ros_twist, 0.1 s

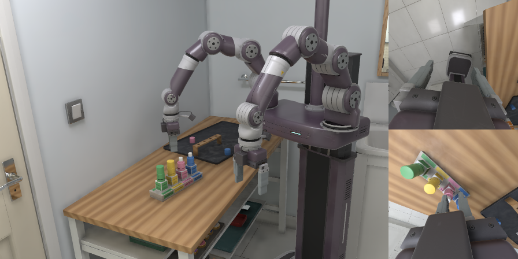R 444 -342 170, 1 0 -100, -38 -93 0, 26. L 481 173 212, 0 0 -100, 0 -100 0, 94. Base. Camera 1182 909 742, -53 -78 -32, -82 58 -5

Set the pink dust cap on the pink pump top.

right_twist: {linear: {x: -0.177, y: -0.194, z: -0.011}, angular: {x: -0.03, y: 0.04, z: -0.57}}
right_gripper: {position: 0.049}
left_twist: {linear: {x: 0.002, y: -0.005, z: 0.000}, angular: {x: 0.00, y: 0.00, z: 0.00}}
left_gripper: {position: 0.094}
cmd_vel: {linear: {x: 0.000, y: 0.000}, angular: {z: 0.00}}
